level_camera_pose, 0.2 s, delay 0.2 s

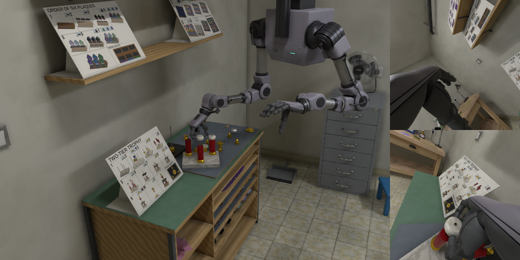R -9 801 1807, 7 99 -12, -87 1 -49, 22, tips 16 21 108, 23 71 109, 5 44 63, -12 43 56, -28 40 51. L 293 548 1371, -62 65 -43, 66 73 17, 96, tips 15 12 123, 26 -105 124, 5 -106 125, -16 -106 122, -40 -102 103. Base. Camera 975, -2 38 92, 100 4 0
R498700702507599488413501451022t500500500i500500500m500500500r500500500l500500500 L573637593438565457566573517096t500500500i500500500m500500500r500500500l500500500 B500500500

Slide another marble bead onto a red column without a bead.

R498702702507599488413500451007t502509497i499491497r500499501
